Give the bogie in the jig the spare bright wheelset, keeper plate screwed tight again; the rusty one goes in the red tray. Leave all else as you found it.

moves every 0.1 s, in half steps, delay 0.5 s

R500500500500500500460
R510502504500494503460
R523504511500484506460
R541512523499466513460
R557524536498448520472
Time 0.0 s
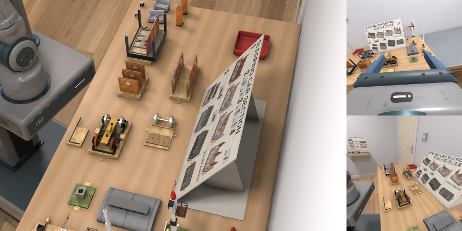C551 R385740450594518469467511406110e369671521

R565526545495436523500
R565518551493430521500
R562516551492430520500
R557526547489430517500
R553550546489432514500
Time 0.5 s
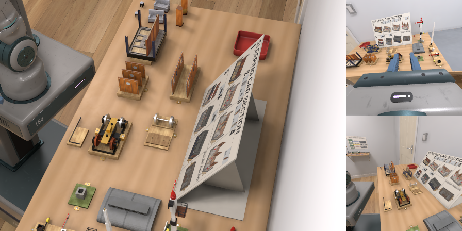C551 R393743455596526492490508401024e369671519

R550576543489436512500
R547592540489440509500
R545600540490440507500e504528415
R543602539489440506500e510536409
R542600535487442504500
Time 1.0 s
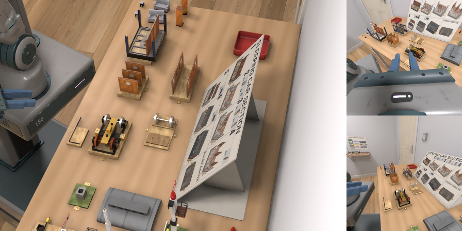C551 R410751468576544548552503415024e371672510

R536582529490452504500
R524558521494466503500
R513530512496480501500
R504512504
R500502500499500499500
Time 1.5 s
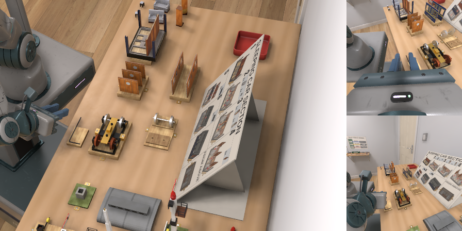C551 R422778479536554576590500457024e374681487

hold
R500498500
R501506504
R504520510
R507532513
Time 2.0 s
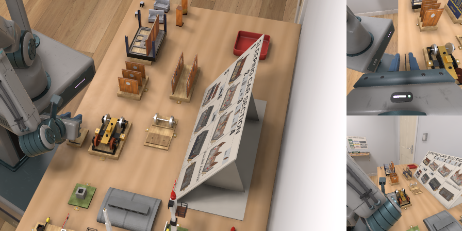C551 R426787482522557579596500473024e378685480

R507538513
R503534508
R501524501
R500512500
hold
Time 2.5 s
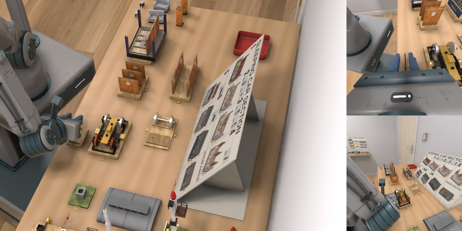C551 R427791484522557579596500473024e379687477

hold
R500500500500500500476
hold
hold
hold
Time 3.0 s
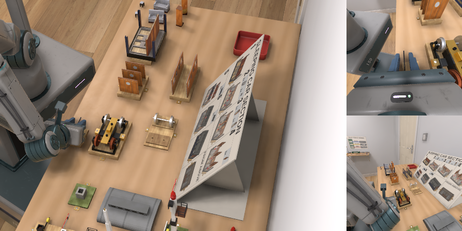C551 R427796485523557579596500473024e380689473

hold
hold
R500492500490500502500
R500484500477500506500
R500474503461500512500
R503464500449500515500
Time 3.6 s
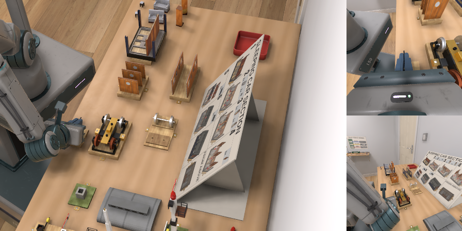C551 R427796485523557579596500473002e380689473

R511456497442500517500
R522456491438500518500
R535456484438500518500
R543456481438500518500
R546466478438500518500
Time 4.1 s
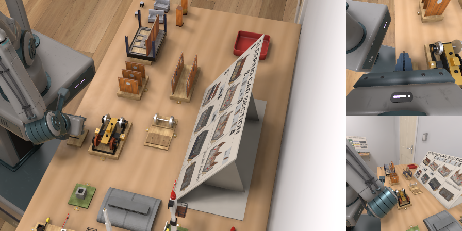C551 R428791484517577561596500472002e382678493

R548476479438500518500
R549488478438500518500
R552496478438500515500
R551502479441500515500
R546504481445500514500
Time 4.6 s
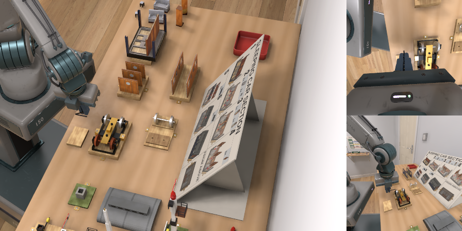C551 R437779481501600508596501472002e384670526

R535508484461500509500
R521514493476500505500
R507514496487500502500e522510471
R501512499
hold
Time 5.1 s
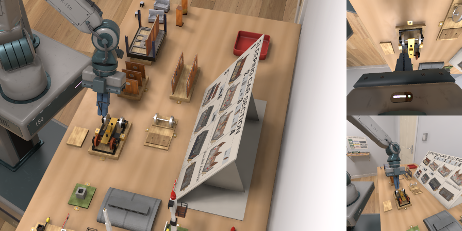C551 R451778475486588455596501472002e392672518

hold
hold
hold
R500504503501500499500
R501506504
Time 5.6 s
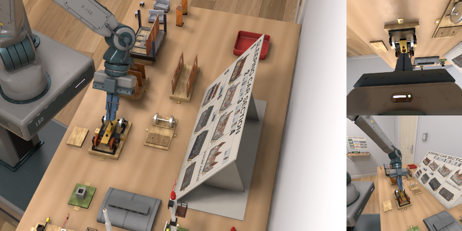C551 R453781474484582445596500472002e397674512

R500506503501500499500
R501506501
R500506500
R500508500
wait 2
R500502500
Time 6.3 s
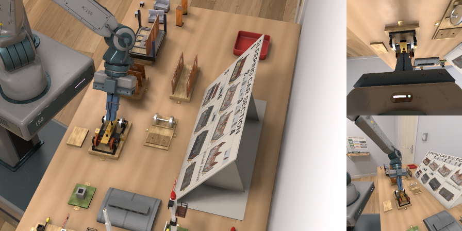C551 R453783475485582445596499472002e398674511

R499496501
hold
R500500500
R501506499
R500508500
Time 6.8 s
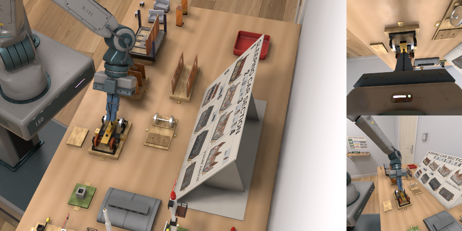C551 R454783475485582445596499472002e398674511

R500506500
hold
hold
R499502499500500500528
hold
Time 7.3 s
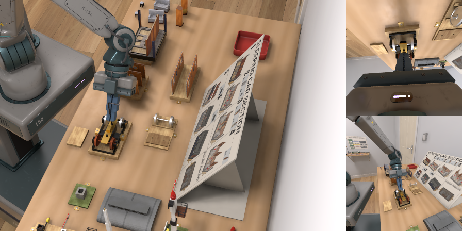C551 R454783475485582445596499472002e398674511

hold
R500500500
hold
hold
R501496501507484498500
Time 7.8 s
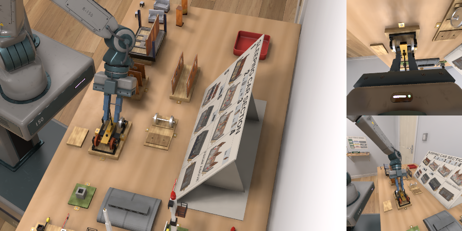C551 R453784475485582445596499472030e398674511

R501494501517466497500
R497492503524456498500
R499492504528450499500
R500492503528448502500
R500492500527446504500
R501492499527444507500
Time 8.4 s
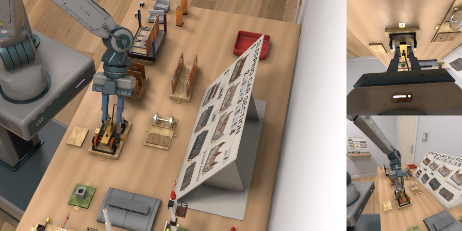C551 R454783475492586449599499484030e394673515

R501490499527444509500
R501490499527444512500
R501490496526442516500
R501490496523440519500e503512431
R504490499522442521500e507516421
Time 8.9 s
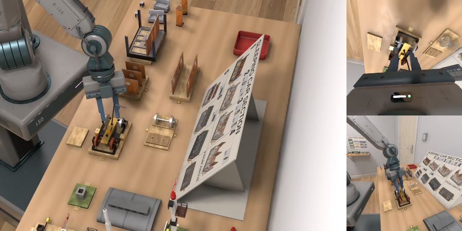C551 R454781476510596473595499532030e386670524

R506490497519444524500
R507492498515444525500
R507492498512450522500
R507494498509460520500
R506496500506474514500
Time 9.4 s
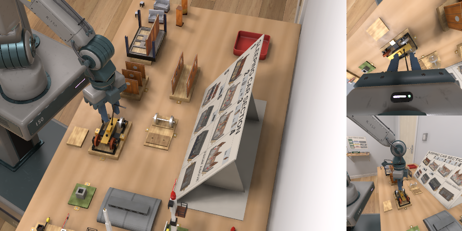C551 R454778475502600500565499576030e387673510

R503500500502490507500
R499500501
hold
R500500500500500500470
hold
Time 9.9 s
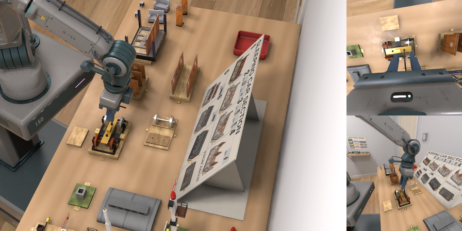C551 R456776474481598507528499596030e393678495

hold
hold
hold
hold
R496500501497500489500
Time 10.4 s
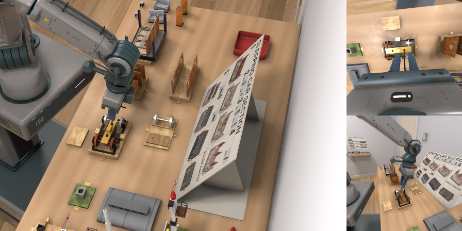C551 R456776474480598507528499596002e393678495

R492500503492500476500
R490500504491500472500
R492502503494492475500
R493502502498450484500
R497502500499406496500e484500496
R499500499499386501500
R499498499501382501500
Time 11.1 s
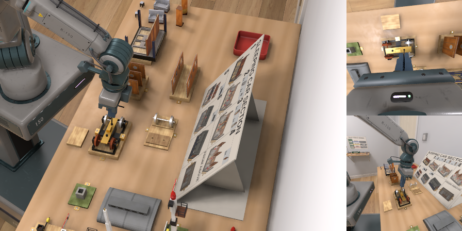C551 R455776475492600503528499596002e387674505

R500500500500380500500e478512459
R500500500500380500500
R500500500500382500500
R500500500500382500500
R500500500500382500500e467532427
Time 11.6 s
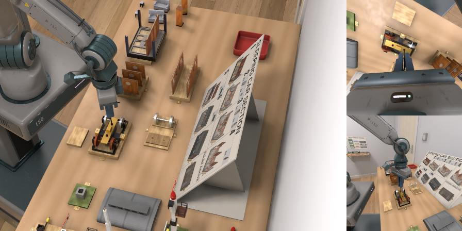C551 R453776475501600500459500591003e383673505

R500498500500382500500
R500498500503382500500
R500498500501390501500
R500500500500432500500
R500500500500476500500
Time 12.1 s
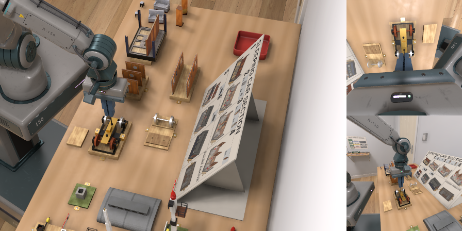C551 R454776475501600500400501503002e375679490

hold
hold
R500494500
R500490500500508500500
R500490500500550500500
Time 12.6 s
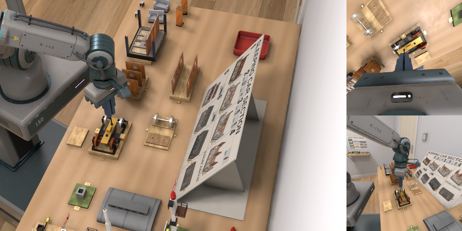C551 R454775475501600500433501426002e370688476

R499496501500594500500
R500500503500614500500
R500500500500618500500
R500500500500620500500
R500500500500620500500
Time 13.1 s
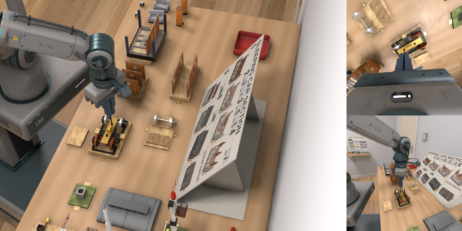C551 R454774475500600501422501437002e371686479

R500500500500618500500
R500500500500618500500
R500498500500618500500
R499498501500618500500
R500500500500618500500
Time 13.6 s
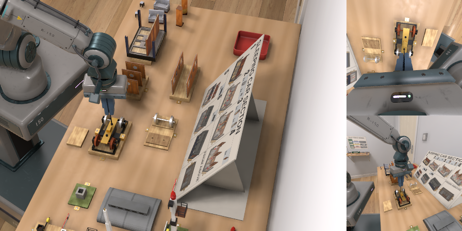C551 R454774475500600501405500531002e379675499

R500500500500618500500
R500500500500618500500e506498511
R499500501500618500500
R500500500500620500500
R500500500500620500500
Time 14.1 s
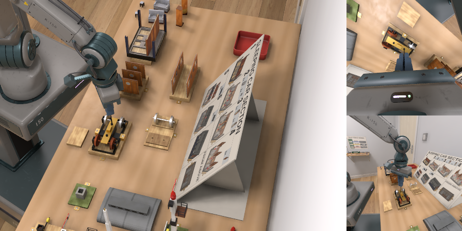C551 R454774475501600501498499600002e385672510

R500500500500618500500
R500500500500618500500
R501500501500618500500
R500500500500618500500
R500500500500620500500
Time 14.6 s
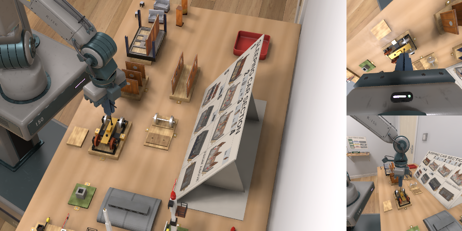C551 R454774475501600500589499545002e387672513

R500500500500620500500
R501500499500618500500
R501502499500610500500
R500502500500570500500
hold
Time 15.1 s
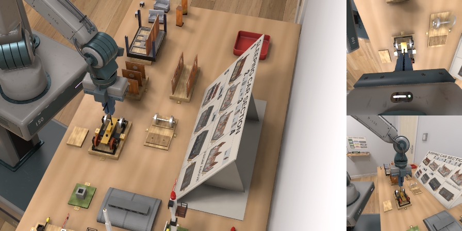C551 R454774475500600500586500449002e388672515

R500500500499504499500
hold
hold
hold
R499502501500498500500
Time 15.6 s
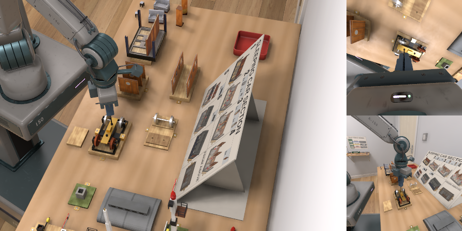C551 R454775475500600501516501401002e389672516

R499506501
R500508500
Re497502489
hold
hold
hold
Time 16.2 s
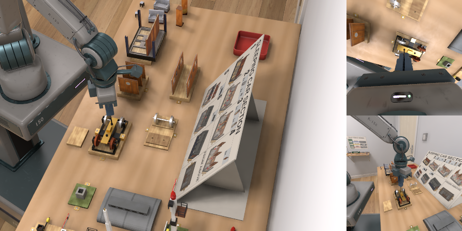C551 R454775475501600500517500401002e389672516

R500500497500488500500
R500494497501474501500
R501494499501470501500
R500496500500470500500
R500500500500468500500
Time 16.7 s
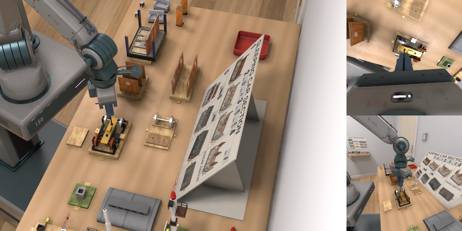C551 R454775475501600500517500401002e388672515

R500500500500470500500
R500502500500482500500
R500502500
R500506500
R500508500
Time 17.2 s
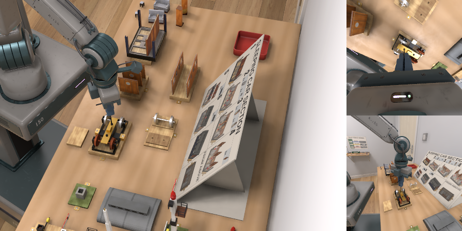C551 R454774475500600501539500408002e388672515

hold
hold
R500500503
R500494503
hold
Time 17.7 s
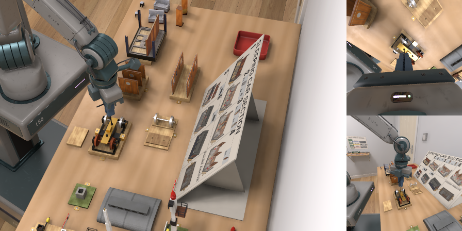C551 R454775475500600501549500413002e388672514

R500500500
R500504497
R500504497
hold
hold
R501500501
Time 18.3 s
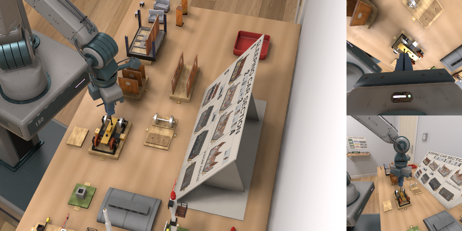C551 R454775475500600501549500413002e388672515

hold
R500500503
hold
R497500503
R497500500
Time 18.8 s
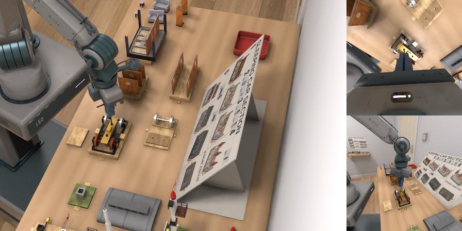C551 R454775475500600501549500413002e388672514

R497500497
hold
R501502499
R503504500
hold
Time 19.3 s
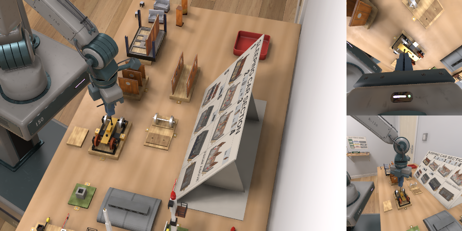C551 R454775476500600501549500413002e388672515

hold
R501500501500516497500
R503494500500532497500
R500494500500536500500
R500496500500536500500
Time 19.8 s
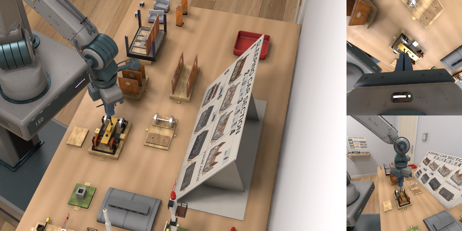C551 R454775475500600501549501413002e388672514

R500500500500536500500
R500500500500538500500
R501500499500538500500
R500500500500536500500
R500500500500536500500
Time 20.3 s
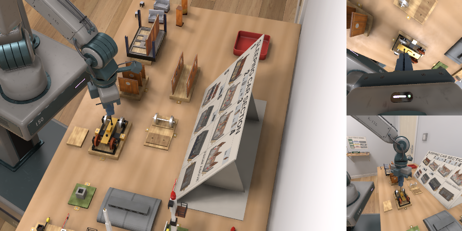C551 R454774475501600501526500403002e388672515

R499500499500534500500
R499500499500520500500
R500502500
R500504500
R499504499
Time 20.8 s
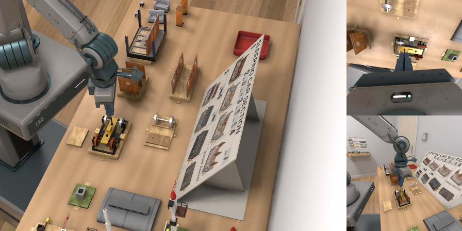C551 R454775475501600501491501400002e389672516

hold
R501502499
R503500500
R503500503
R500500503
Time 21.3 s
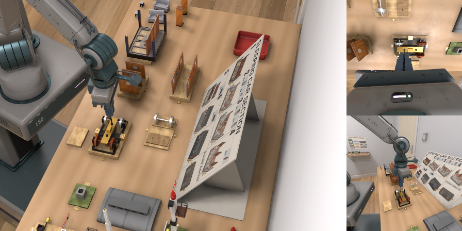C551 R454775475501600501482501402002e389672516

R497500503
hold
R497500500
R499500499
hold
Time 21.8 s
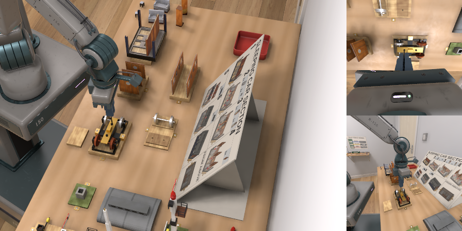C551 R454775475501600500482501402002e389672516

R501502499
R501504499
hold
hold
R501500499
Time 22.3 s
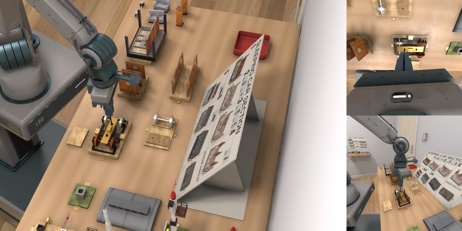C551 R454775475501600501482501402002e389672516

R501496499
hold
hold
R500502500
R499504499
R500504500
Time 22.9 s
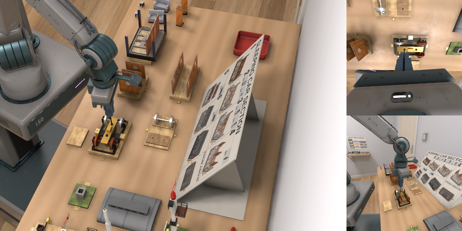C551 R454775475501600501482501402002e389672516

hold
R501500501
hold
R501500501
R500500503
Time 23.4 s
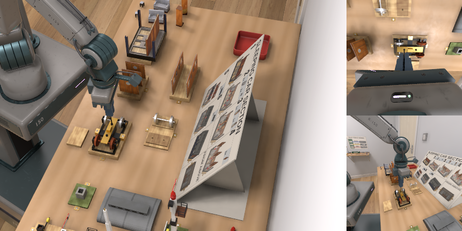C551 R454775475501600501482501402002e389672515

hold
R499500501
R497500500
hold
R500504497
R501504499
hold
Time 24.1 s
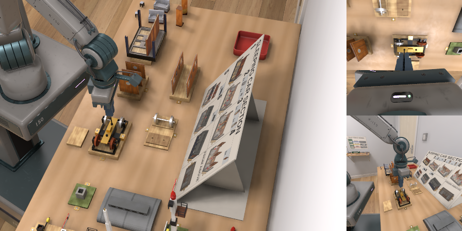C551 R454775475501600500482500402002e389672516

hold
R501500499500488500500
R503496497500476500500
R501494499500470500500
R500496500500468500500
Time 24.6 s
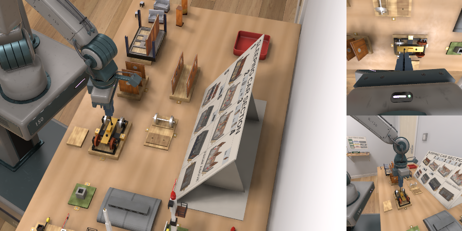C551 R454775475500600501482501402002e389672516

R500498500500470500500
R500500500500472500500
R500502500500482500500
hold
R499504499
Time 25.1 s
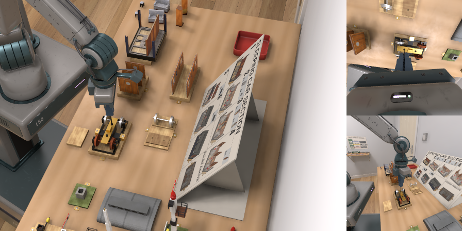C551 R454775475500600501503501400002e389672516

R499504499
hold
R501500501
hold
R501500501
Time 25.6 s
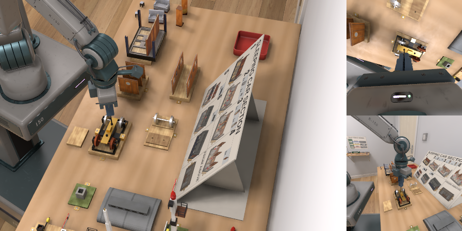C551 R454775475500600501517501401002e389672515

R500500503
hold
R497500503
hold
R499500499
R499502496
